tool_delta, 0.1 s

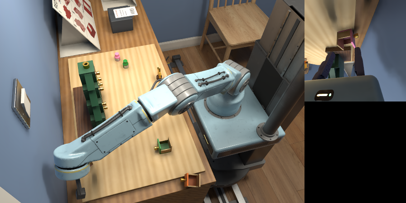R -243 791 361, -23 89 39, -86 0 -50, 53. Camera 1678, 0 79 61, 100 0 0

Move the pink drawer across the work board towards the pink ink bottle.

R498501523499500498500
